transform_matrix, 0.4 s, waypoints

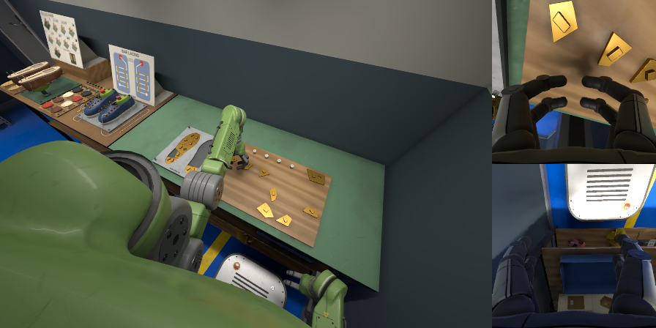R 190 -188 686, 0 0 -100, 0 100 0, 126, tips 18 -74 147, 18 74 147, -18 74 147, -18 -74 147. L 471 285 879, -22 -9 -97, 42 -91 -1, 19, tips 18 18 131, 18 -18 130, -18 -17 131, -18 17 131. Base. Head 27 54. Camera 97 34 1532, 52 26 -81, 46 -89 0
right matrix: -1.000 0.000 -0.002 0.190 0.000 1.000 0.000 -0.188 0.002 0.000 -1.000 0.686; gripper: 0.126; thumb: 0.018 -0.074 0.147; index: 0.018 0.074 0.147; middle: -0.018 0.074 0.147; ring: -0.018 -0.074 0.147
left matrix: 0.881 0.417 -0.223 0.471 0.409 -0.909 -0.086 0.285 -0.238 -0.015 -0.971 0.879; gripper: 0.019; thumb: 0.018 0.018 0.131; index: 0.018 -0.018 0.130; middle: -0.018 -0.017 0.131; ring: -0.018 0.017 0.131
base: 0.000 0.000 0.000
head: 0.473 0.951

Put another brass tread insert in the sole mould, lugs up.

right matrix: -1.000 0.000 -0.001 0.189 0.000 1.000 0.000 -0.188 0.001 0.000 -1.000 0.686
left matrix: 0.915 0.391 -0.098 0.440 0.389 -0.920 -0.038 0.127 -0.105 -0.003 -0.994 0.877; thumb: 0.018 0.018 0.130; ring: -0.018 0.018 0.131
